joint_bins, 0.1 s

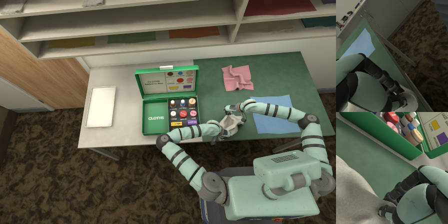R joints 89 39 -82 87 93 -47 19, 558 22 47, 0 0 -100, 47 88 0, 0, tips 13 29 104, 17 38 104, 4 37 104. L joints 76 64 -74 125 101 -52 -2, 387 73 58, 0 0 -100, 0 100 0, 0, tips 13 -26 104, 17 -37 104, 3 -37 105. Torso joints 181. Base. Camera 94 363 1209, 40 5 -92, -3 -100 -7

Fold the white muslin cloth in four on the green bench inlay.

128 128 128 128 128 128 128 0 128 128 128 128 128 128 128 128 128 128 128 128 128 128 128 128 0 128 128 128 128 128 128 128 128 128 128 128 128 128
